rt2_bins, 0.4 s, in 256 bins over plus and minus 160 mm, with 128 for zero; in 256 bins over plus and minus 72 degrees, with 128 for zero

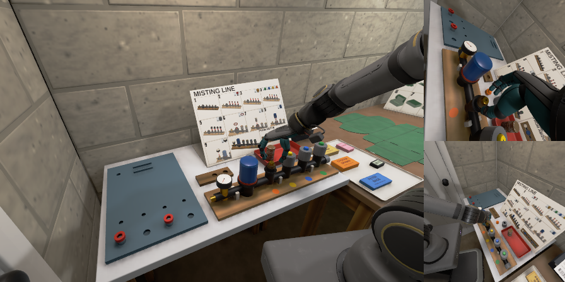R 384 92 942, 1 0 -100, 57 82 0, 36, tips 12 15 105, 20 63 106, 5 64 105. Camera -81 320 1283, 86 -8 -50, -11 -99 -3

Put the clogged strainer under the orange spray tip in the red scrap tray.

0 128 128 115 128 128 128 156 128 131 128 127 125 128 128 125 128
